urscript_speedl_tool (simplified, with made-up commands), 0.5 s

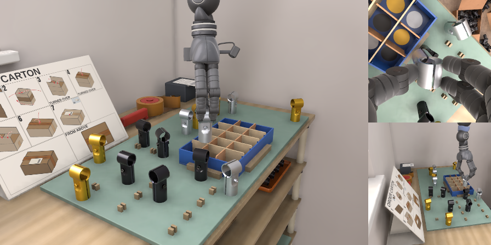R 49 283 771, 2 97 -24, 5 -24 -97, 28, tips 0 -25 176, 15 25 178, -15 25 178. Base. Camera 470, 0 38 93, 100 1 0

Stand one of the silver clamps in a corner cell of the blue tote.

speedl(in_tool([0.115, -0.020, 0.045, 0.00, -0.26, 1.04]), a=5)
rq_move(234)
set_thumb([0.000, 0.000, 0.000])
set_index([0.000, 0.000, 0.000])
set_middle([0.000, 0.000, 0.000])
set_base([0.000, 0.000, 0.000])
